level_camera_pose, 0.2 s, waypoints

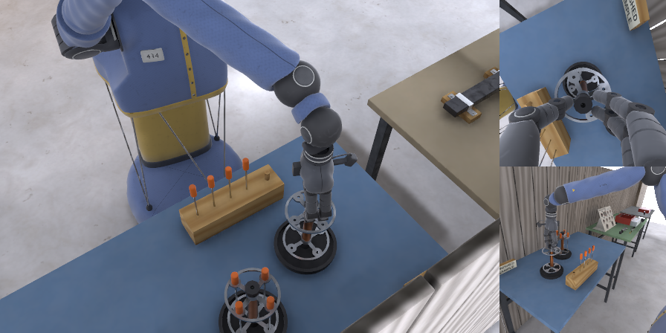R 130 998 639, 2 100 1, 12 0 -99, 32, tips 0 -28 177, 15 27 178, -15 27 178. Base. Camera 1214, -1 80 60, 100 1 0
R532749410502600501512500401032t500500500i500500500m500500500 B500500500

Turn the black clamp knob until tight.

R532749410501600501515501401032i500499500
